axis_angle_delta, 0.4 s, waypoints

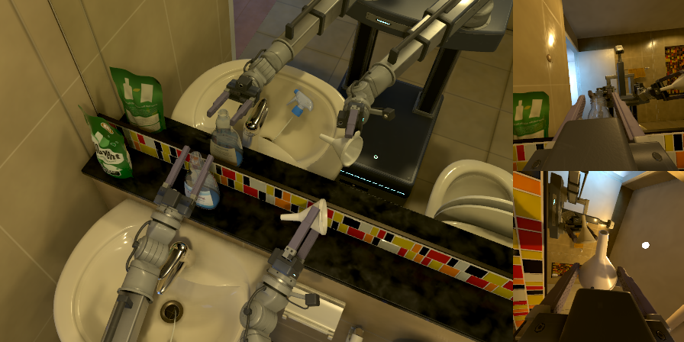R 851 -7 1151, 95 -14 29, -27 17 95, 72. L 887 301 1148, 96 0 28, 0 -100 0, 50. Camera 357 -97 2114, 48 23 -85, 42 -91 0

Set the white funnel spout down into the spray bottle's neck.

right position: -0.2 9.6 5.5; rotation: -0.90 -0.21 -0.38 41.3; gripper: 6.8
left position: -4.9 0.4 0.0; rotation: 0.25 0.96 0.14 0.1
